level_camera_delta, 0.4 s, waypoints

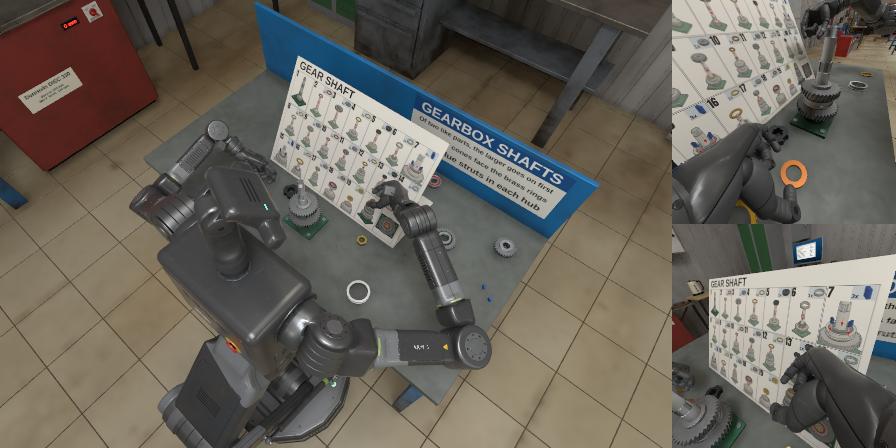R 98 953 647, -65 70 30, 42 1 91, 18, tips 15 24 124, 15 70 125, 6 44 74, -10 40 66, -22 39 59. L -265 1095 791, 10 82 -57, -99 0 -17, 33, tips 16 -14 108, 15 -79 109, 6 -44 75, -10 -40 66, -22 -39 60. Base. Camera 1924, -1 86 51, 100 1 0

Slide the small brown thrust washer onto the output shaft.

R500500500500500500501t500500500i500500500m500500500r500500500l500501500 L510543478500500500499t500500501i500500500m500500500r500500500l500500500 B500500500
